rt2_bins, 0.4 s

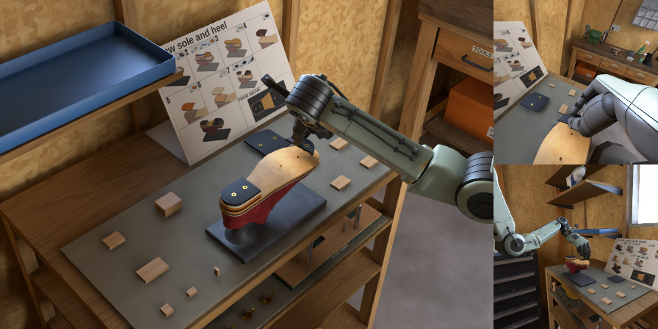R 594 -45 989, 35 -5 -93, -16 -99 -1, 0, tips 19 42 148, 22 69 149, 8 54 76, -13 52 67. Camera 98 874 1808, 43 -62 -66, -82 -58 1

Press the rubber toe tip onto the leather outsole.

0 119 125 122 128 128 125 255 128 122 130 127 133 130 128 128 128 128 128 128
